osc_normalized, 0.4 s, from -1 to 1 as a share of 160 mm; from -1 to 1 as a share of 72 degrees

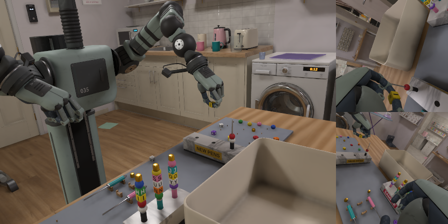R 470 -274 221, -14 32 -94, 91 41 0, 16, tips 14 19 90, 14 59 92, 5 36 63, -8 34 55. L 602 98 171, 8 21 -98, -95 32 -1, 4, tips 15 -27 90, 16 -49 92, 5 -38 53, -8 -36 47. Base. Camera 1002 -510 410, -66 68 -32, 74 67 -8

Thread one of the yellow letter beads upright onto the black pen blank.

[0.003, -0.001, -0.002, 0.000, 0.000, 0.000, 0.60, 0.000, 0.000, 0.000, 0.000, 0.000, 0.000, 0.000, 0.000, 0.000, 0.000, 0.000, 0.000, 0.333, 0.110, -0.092, 0.001, -0.008, 0.193, 1.00, 0.000, 0.000, 0.000, 0.000, 0.000, 0.000, 0.000, 0.000, 0.000, 0.000, 0.000, 0.000, 0.000, 0.000, 0.000]
